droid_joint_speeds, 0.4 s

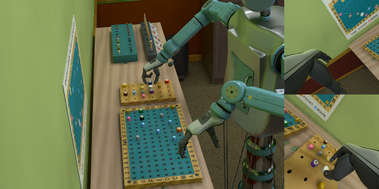R joints -44 77 7 90 33 -16 58, 334 -596 65, 6 -2 -100, 94 -33 6, 19, tips 15 23 124, 15 71 126, 7 43 74. L joints 88 84 -80 129 66 -69 50, 416 344 328, 0 0 -100, -100 0 0, 96, tips 15 12 123, 21 -106 124, 4 -106 125. Torso joints 440. Base. Camera 815 1382 1189, -18 -84 -51, -97 25 -6

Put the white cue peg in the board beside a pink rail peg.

[0.01, 0.03, -0.04, -0.03, 0.00, 0.04, 0.03, 0.80, 0.000, 0.000, 0.000, 0.000, 0.000, 0.000, 0.000, 0.000, 0.000, 0.01, 0.00, 0.00, 0.00, 0.01, -0.01, 0.00, 0.00, 0.000, 0.000, 0.000, 0.000, 0.000, 0.000, 0.000, 0.000, 0.000, -0.003, 0.000, 0.000, 0.000]
